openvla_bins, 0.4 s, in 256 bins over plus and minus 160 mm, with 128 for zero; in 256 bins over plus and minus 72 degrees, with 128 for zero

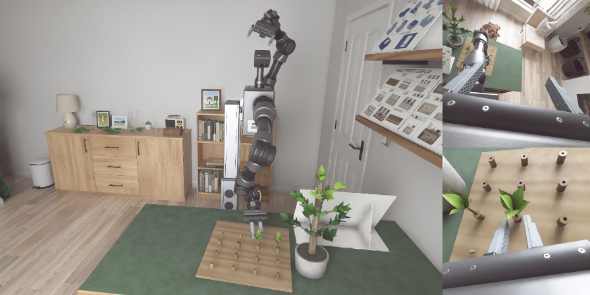R 168 411 1281, 5 87 -49, -100 1 -8, 26. L 201 -579 1470, -41 77 -50, -91 -41 11, 110. Base. Camera 1627, 1 -96 -29

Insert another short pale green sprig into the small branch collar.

129 139 116 128 128 128 60 128 128 128 128 128 128 255 128 128 128
